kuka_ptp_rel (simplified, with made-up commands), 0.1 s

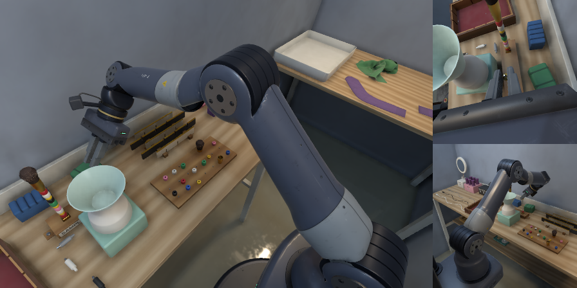R joints 4 59 49 -137 -79 -105, 667 112 161, 0 67 -75, 100 0 0, 12. Torso joints 512. Base. Camera 225 267 659, 33 -59 -73, -82 -56 8

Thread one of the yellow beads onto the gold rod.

PTP_REL {A1 0.01, A2 1.48, A3 0.77, A4 0.38, A5 1.64, A6 -1.60}
GRIP(8.1)
